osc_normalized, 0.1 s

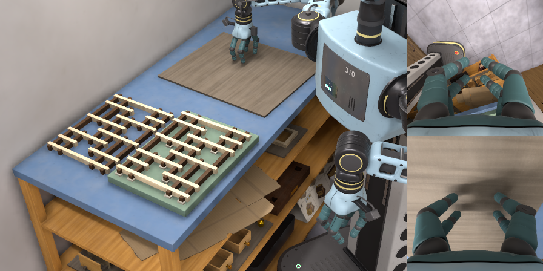R 61 -657 833, 0 0 -100, -88 -48 0, 61, tips 18 -37 131, 19 40 131, -19 43 131, -19 -36 131. L 341 329 946, 1 -1 -100, 100 6 1, 20, tips 19 18 131, 19 -18 131, -19 -18 131, -19 18 131. Base. Camera 956 1053 1911, -31 -74 -60, -91 42 -6

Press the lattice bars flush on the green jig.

[-0.001, 0.002, 0.105, 0.000, 0.000, 0.000, -0.09, 0.000, 0.000, 0.000, 0.000, -0.008, 0.006, 0.000, 0.000, 0.000, 0.000, 0.000, 0.000, 0.000, 0.003, -0.001, 0.000, 0.000, 0.000, 0.65, 0.000, 0.000, 0.000, 0.000, 0.000, 0.000, 0.000, 0.000, 0.000, 0.000, 0.000, 0.000, 0.000, 0.000, 0.000]
